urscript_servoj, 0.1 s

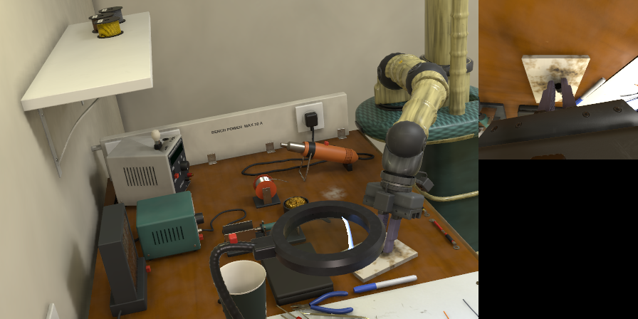R joints -83 74 -57 38 -134 -62 -160, 380 687 25, 33 23 -92, -56 83 0, 13. Torso joints 488. Camera 727 1615 726, -8 -90 -43, -98 15 -14
servoj([-1.4457, 1.2846, -0.9885, 0.6561, -2.3433, -1.0834, -2.7877])
rq_move(224)
set_torso([0.488])

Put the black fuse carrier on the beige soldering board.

servoj([-1.4448, 1.2858, -0.9885, 0.6537, -2.3434, -1.0841, -2.7867])
rq_move(180)
